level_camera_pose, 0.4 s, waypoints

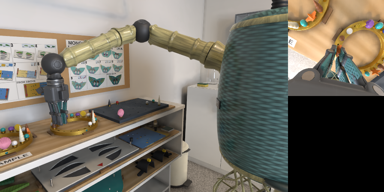R -356 262 733, 0 100 0, 42 0 91, 10. Base. Camera 1162, 0 21 98, 100 0 0
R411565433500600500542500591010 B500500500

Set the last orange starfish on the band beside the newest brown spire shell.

R411570434500600500542500591000 B500500499
